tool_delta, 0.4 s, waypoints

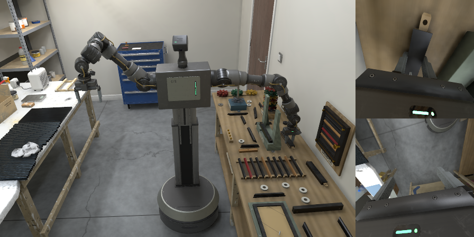R -529 644 1380, 0 100 0, 100 0 1, 110. L 785 1207 1693, 0 100 0, -100 0 -2, 35. Base. Camera 2001, -2 49 87, 100 5 0

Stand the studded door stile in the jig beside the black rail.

R500500500 L500499479500500500465 B500500500
